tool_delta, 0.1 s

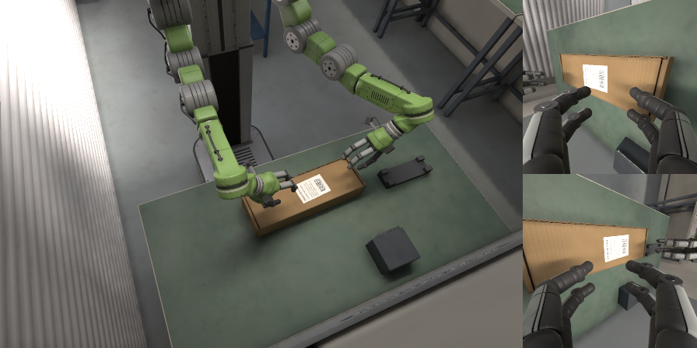R 103 876 423, 57 77 29, 68 -64 35, 46, tips 19 -31 147, 18 31 147, -18 31 147, -18 -32 147. L 352 909 552, -59 77 -27, 70 64 31, 55, tips 19 36 147, 18 -35 147, -18 -35 147, -18 35 147. Base. Camera 1936, 4 88 48, 100 -4 0

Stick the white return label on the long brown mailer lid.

R500497491500501500501t500500500i500500500m500500500r500500500 L500500500500500500501t500500500i500500500m500500500r500500500 B500500500
